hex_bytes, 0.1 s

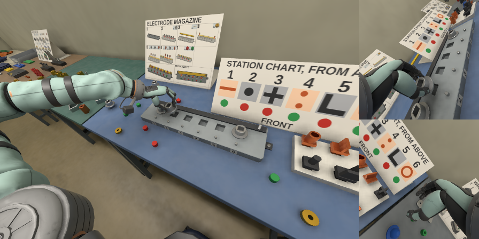R 480 251 109, 0 100 0, 29 0 96, 42, tips 13 12 104, 18 66 105, 3 66 106. L -90 313 363, 26 96 7, -87 26 -43, 23, tips 13 -20 104, 19 -56 105, 3 -57 105. Base. Head 30 32. Camera 387, -12 73 67, 99 16 0

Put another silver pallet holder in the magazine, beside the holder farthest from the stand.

8047FC7FC8008008007C380080080080080080080080080080480180E800800800E47800800800800800800800800800800800800800800
